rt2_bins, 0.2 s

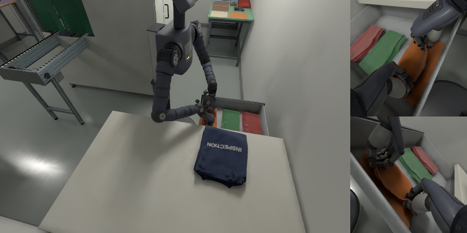R 362 -157 728, -4 -3 -100, 86 51 -5, 0, tips 16 39 126, 21 52 126, 5 51 126, -12 47 122, -28 49 109. L 320 -21 736, -40 -10 -91, -86 38 34, 1, tips 16 -42 122, 20 -58 125, 3 -58 125, -13 -53 122, -27 -55 109. Base. Camera 463 -1023 1767, -26 60 -75, 92 39 -1

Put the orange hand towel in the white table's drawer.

0 128 128 130 128 128 128 255 128 128 128 128 128 128 128 128 128 128 128 128 128 128 128 128 128 128 128 128 128 255 128 128 128 128 128 128 128 128 128 128 128 128 128 128 128 128 128 128
